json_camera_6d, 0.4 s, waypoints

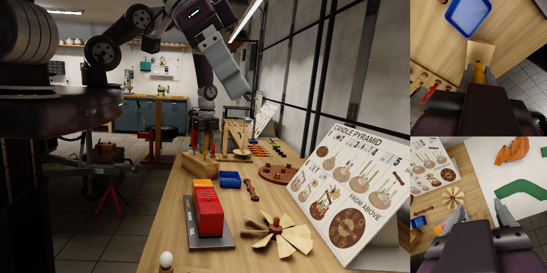R 49 -73 366, 51 85 8, -18 20 -96, 70. L 1 45 999, -4 97 22, -84 9 -54, 27. Base. Camera 386, 5 -97 -22
{"right": {"position": [0.049, -0.073, 0.366], "rotation": [0.839, -0.479, -0.256, -0.179, 0.202, -0.963], "gripper": 0.070}, "left": {"position": [0.001, 0.045, 0.999], "rotation": [0.544, 0.207, -0.813, -0.838, 0.091, -0.538], "gripper": 0.027}, "base": [0.000, 0.000, 0.000]}

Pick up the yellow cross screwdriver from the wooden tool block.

{"right": {"position": [0.049, -0.073, 0.366], "rotation": [0.839, -0.480, -0.256, -0.179, 0.202, -0.963], "gripper": 0.070}, "left": {"position": [0.003, -0.001, 0.989], "rotation": [0.544, 0.207, -0.813, -0.838, 0.092, -0.538], "gripper": 0.000}, "base": [0.000, 0.000, 0.000]}
